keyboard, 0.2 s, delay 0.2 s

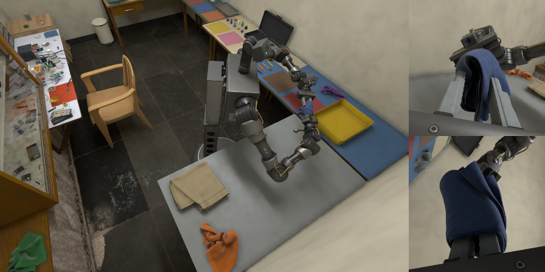R 682 962 855, 18 -1 98, -75 -64 13, 7. L 693 960 907, -19 0 -98, -98 0 19, 30. Base. Camera 2038, 1 83 56, 100 -1 0

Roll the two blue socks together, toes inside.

R> d1 r1 w6 L> w1
